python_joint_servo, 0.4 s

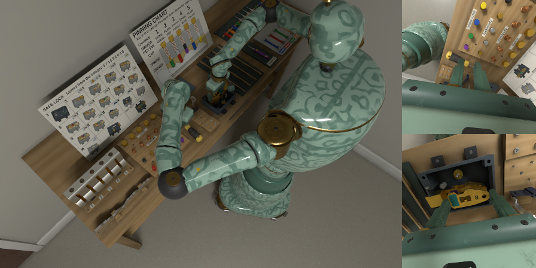R joints 93 7 -110 94 -117 82 -114, 400 17 923, 0 0 -100, 1 100 0, 79. L joints 85 69 -79 124 126 -114 12, 380 304 1048, 0 0 -100, 99 16 0, 20. Torso joints 378. Base. Camera 28 653 1950, 25 -37 -89, -78 -63 4
right.servo_j([1.619, 0.119, -1.928, 1.644, -2.050, 1.434, -1.998])
right.gripper.move(0.079)
left.servo_j([1.492, 1.202, -1.382, 2.171, 2.193, -1.998, 0.214])
left.gripper.move(0.020)
torso.move(0.378)
base.move(0.000, 0.000, 0.000)

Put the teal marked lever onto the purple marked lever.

right.servo_j([1.613, 0.107, -1.940, 1.634, -2.059, 1.433, -1.992])
right.gripper.move(0.070)
